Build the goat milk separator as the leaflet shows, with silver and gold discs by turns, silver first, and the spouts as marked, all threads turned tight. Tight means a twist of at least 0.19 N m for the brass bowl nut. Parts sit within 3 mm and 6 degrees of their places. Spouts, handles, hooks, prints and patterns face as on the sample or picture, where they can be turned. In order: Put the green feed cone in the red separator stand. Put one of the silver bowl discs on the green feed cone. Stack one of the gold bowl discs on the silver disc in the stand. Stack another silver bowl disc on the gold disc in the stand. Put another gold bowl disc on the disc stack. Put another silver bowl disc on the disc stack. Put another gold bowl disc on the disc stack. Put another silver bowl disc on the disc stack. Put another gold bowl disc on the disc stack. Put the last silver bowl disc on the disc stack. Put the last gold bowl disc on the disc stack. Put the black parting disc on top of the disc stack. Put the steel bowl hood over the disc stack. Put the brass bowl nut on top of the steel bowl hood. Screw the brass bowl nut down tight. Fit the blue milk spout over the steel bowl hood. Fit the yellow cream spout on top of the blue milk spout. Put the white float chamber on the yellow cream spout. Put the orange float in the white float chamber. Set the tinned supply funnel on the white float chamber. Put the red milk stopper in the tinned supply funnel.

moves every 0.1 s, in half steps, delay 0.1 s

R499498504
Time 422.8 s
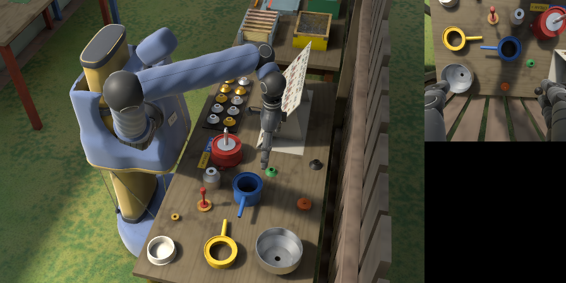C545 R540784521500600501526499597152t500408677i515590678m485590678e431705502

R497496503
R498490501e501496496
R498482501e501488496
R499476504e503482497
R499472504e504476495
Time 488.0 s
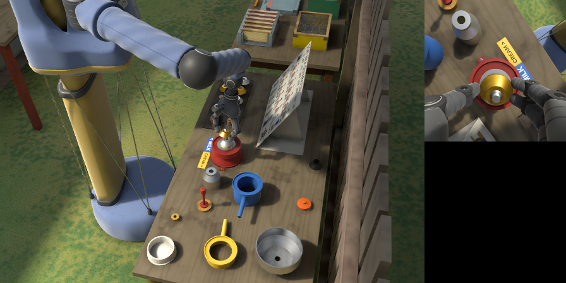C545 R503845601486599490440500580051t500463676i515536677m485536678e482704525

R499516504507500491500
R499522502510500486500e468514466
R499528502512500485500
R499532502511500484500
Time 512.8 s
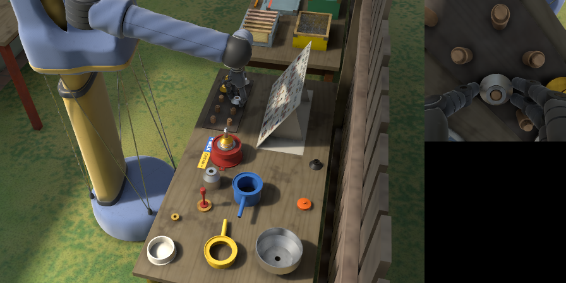C545 R519873691500600500451500587053t500462677i515538678m485538678e512738596

R498476499i500488497m500489498
R495460486t500515496i500487497m500488498
R493448467499500502500e502462463
R489440441499500504500e497454441
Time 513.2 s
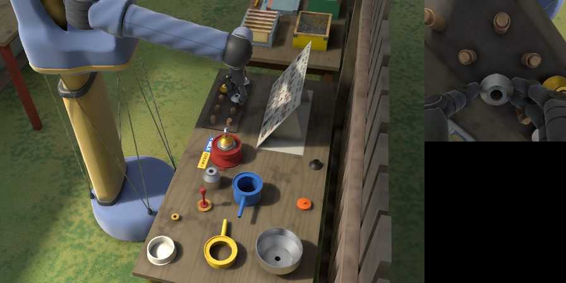C545 R518866688500600500451500587052t500463676i515537678m485537678e513733591

R487438420496500505500e492454425
R482442408496500505500e486454415
R483446404496500505500e481454412
R483448404496500507500e476458413
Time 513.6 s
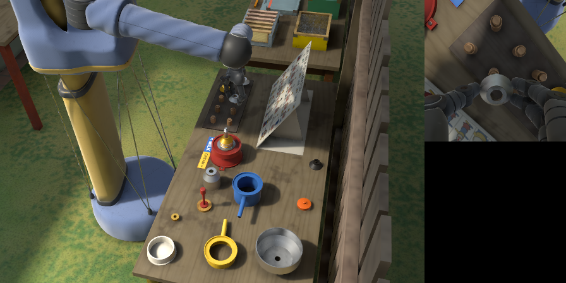C545 R515854669497600498451500587052t500463676i515537678m485537678e510723574

R483448402496500507500e471456409
R481450402496500507500e468456412
R482450400e462454411
R482452400496500505500
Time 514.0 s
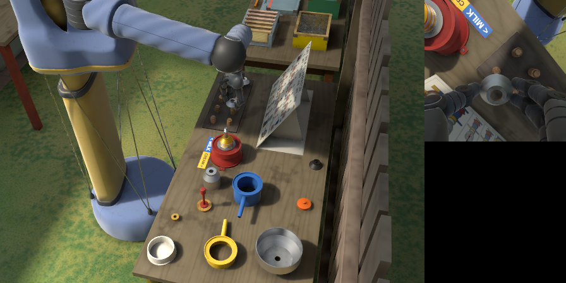C545 R511844649493600497451500587052t500463676i515537678m485537678e503713555

R482454398494502507500
R482456398494502507500
R482458398496500507500
R482464398496500505500e447454421
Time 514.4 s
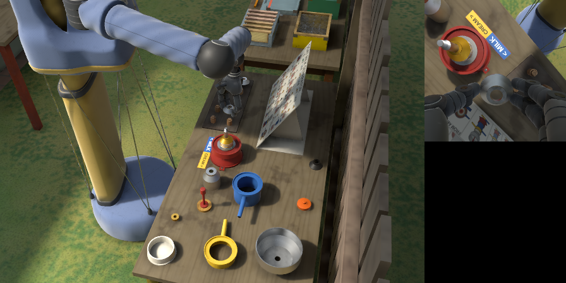C545 R508835627489599495451500587052t500463676i515537678m485537678e492706537

R481470395496500505500e449432436
R483486404495500505500e455448444
R485508419496500505500e459486453
R490526445496500505500
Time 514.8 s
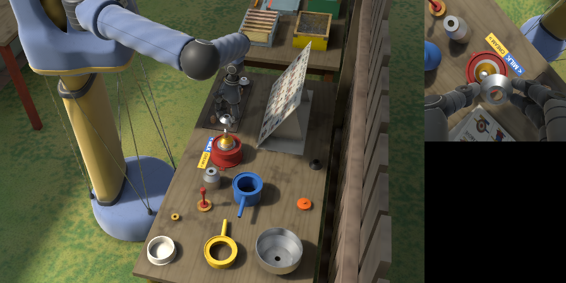C545 R505832608487599493451500587052t500463676i515537678m485537678e484697527

R492544469
R497534487
R499524498
R497510503
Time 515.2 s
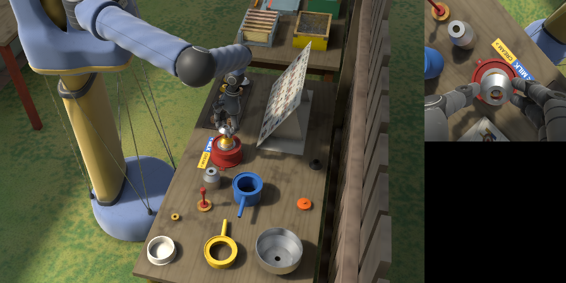C545 R504840602485598492451499587052t500463676i515537678m485537678e481701524

R497502503
hold
hold
R501504502
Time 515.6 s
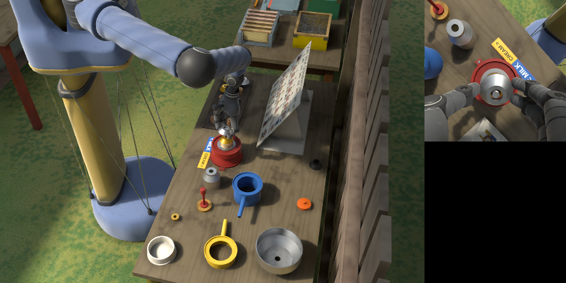C545 R503841602485599492451500587052t500463676i515537678m485537678e481701524

R501512502
R501512502
R498508501
R494504500
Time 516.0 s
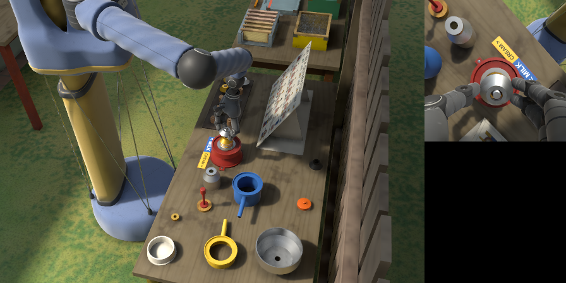C545 R504843602485599492451500587052t500463676i515537678m485537678e482703524

R490502497
R494502498
R496504501501500498500
R498510501502500494500
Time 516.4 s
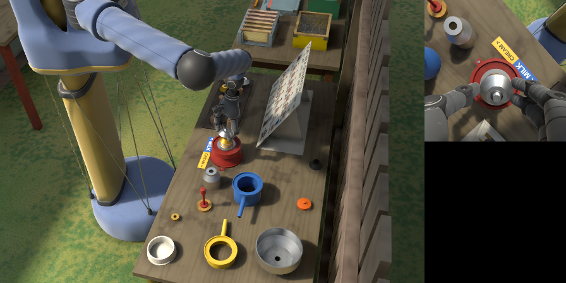C545 R503845601485599492451500587052t500463676i515537678m485537678e481704524

R499516502505500489500
R499524504512500480500
R499528502513500477500
R498524501509500482500e462520465
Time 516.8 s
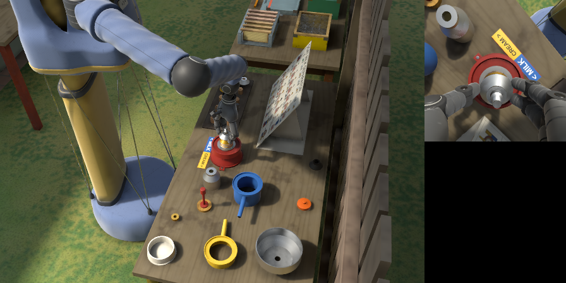C545 R504850602496600498452500587052t500463676i515537678m485537678e475708517

R499516502
R501506504
hold
hold
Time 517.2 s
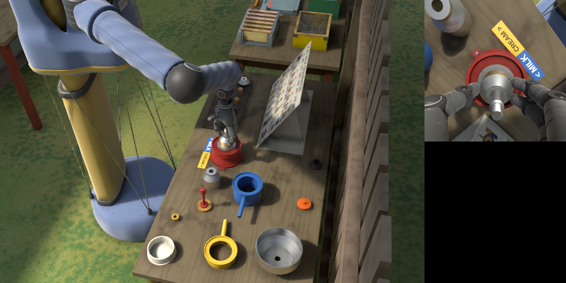C545 R504852602500600500451500587052t500463676i515537678m485537678e473709516

hold
R498498501t500508499i500494499m500494499
Rt500499500i500499500m500499500
Rt500498500i500502500m500501500
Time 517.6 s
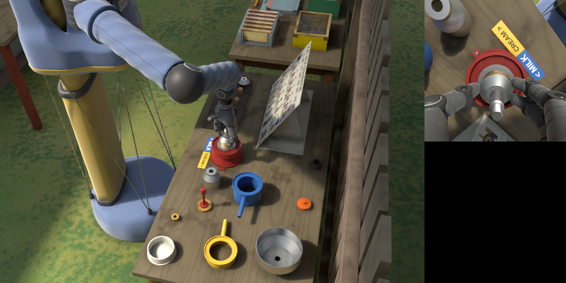C545 R504852602500600500451500587053t500462677i515537678m485537678e473709516

R499492504t500498500i500503500m500503500
R499480504t500497500i500504500m500504500
R502466509t500492500i500508500m500508500
R509458529500498500500t500488500i500511500m500511500
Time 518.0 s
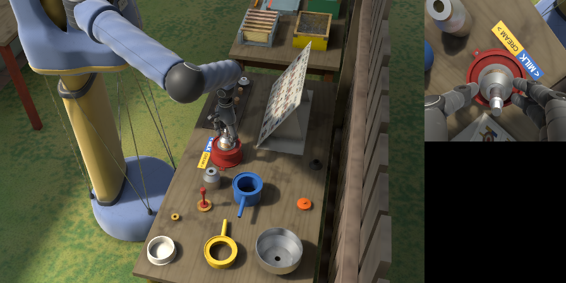C545 R504850602500600500451500587059t500459677i515540678m485540678e473708516

R516458554
R526470580500498500500t500494500i500506500m500506500e556488555
R530486595500498500500e569496575
R529500605e572508584
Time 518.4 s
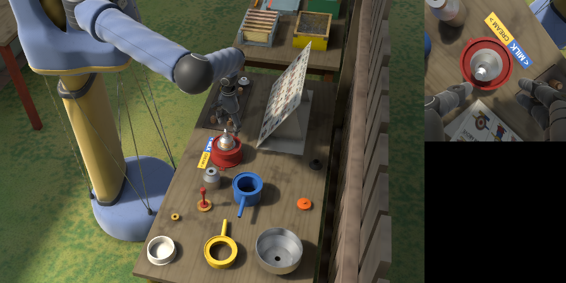C545 R509843617500600500450500587080t500448677i515550678m485550678e484705526

R522510608500498500500e567520583
R514514609500496500500e563526588
R505514609e557526586
R501514610e554526591
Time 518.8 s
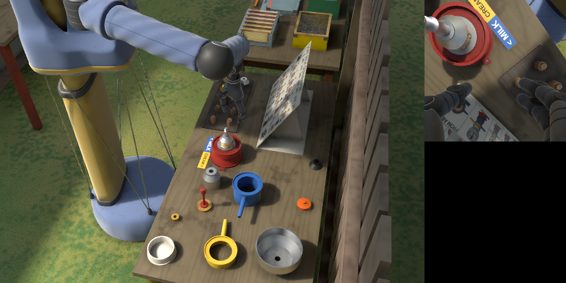C545 R513846636500600500449500586080t500448677i515551678m485551678e495708541

R497516611500498500500e549528592
R493514610501496498500e543530593
R488514611e539530594
R486516610500498500500e536530597
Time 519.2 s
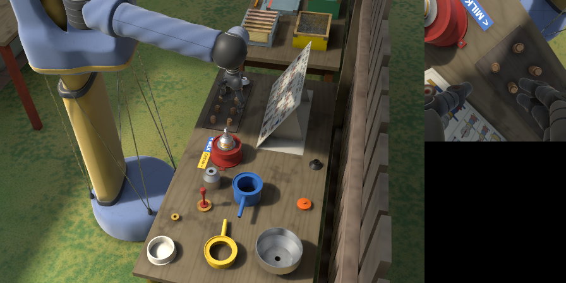C545 R513849659500600500447500585080t500448677i515551678m485551678e506713561

R484516610500496500500e531530598
R482516609e526530594
R481516609e522530595
R481518609501498498500e517532596
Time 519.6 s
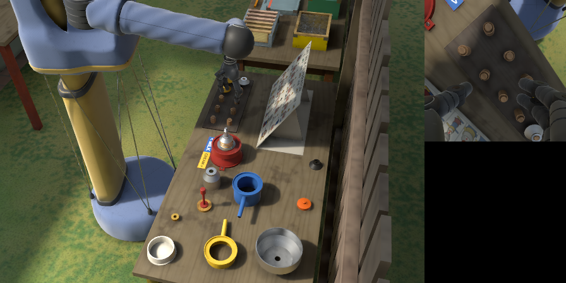C545 R509854684500600499446500584080t500448677i515551678m485551678e514720588

R482518609e514530601
R481522607500496500500e508532598
R482526603e504534592
R485528585e499534579
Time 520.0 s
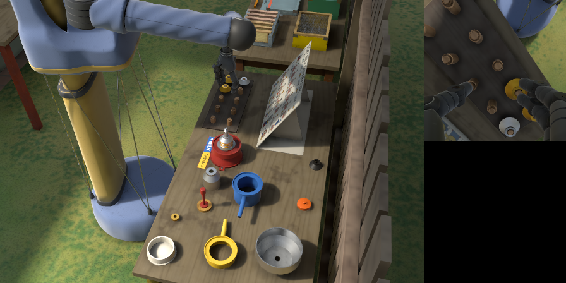C545 R506858703500600499444500583080t500448677i515551678m485551678e517725605

R488530565502498499500e496532559
R491524539
R494516521
R498508508
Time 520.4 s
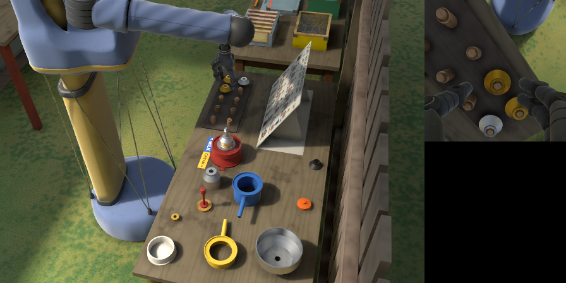C545 R505864716500600500443500582080t500448677i515551678m485551678e516732619

R499502504
hold
hold
R496510501t500505500i500495500m500495500
R496524501
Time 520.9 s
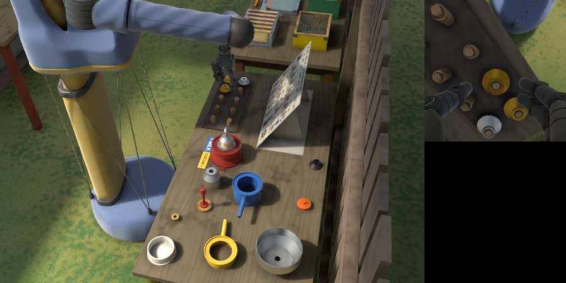C545 R505865716500600500443500582080t500448677i515551678m485551678e516732619

R496532501t500505500i500495500m500495500
R499530502t500505500i500495500m500495500
R499524502t500505500i500495500m500495500
R497518503t500505500i500495500m500495500
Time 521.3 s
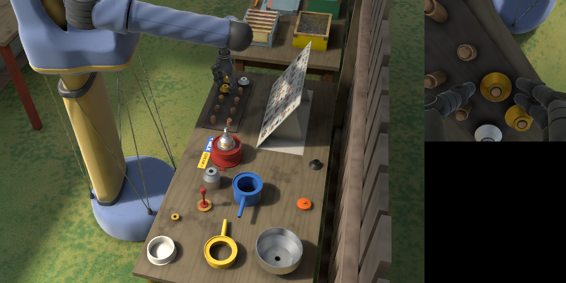C545 R504871716500600500443500582068t500454677i515545678m485545678e515736620

Rt500505500i500495500m500495500
Rt500505500i500495500m500495500
Rt500505500i500495500m500495500
Rt500505500i500495500m500495500
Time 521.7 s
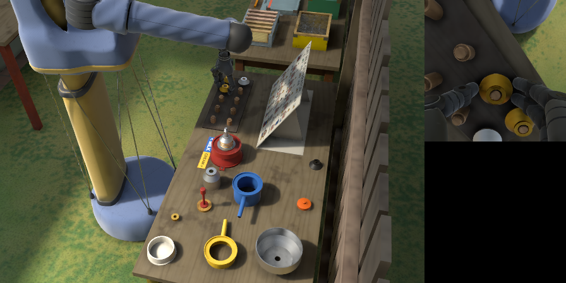C545 R504873716500600500443500582055t500461677i515538678m485538678e514738620

Rt500501500i500495500m500495500
Rt500503499i500498499m500498499
R499496502t500509498i500494499m500494499
R500486500t500516496i500491498m500491498
R499472498498500499500t500517496i500489498m500489498
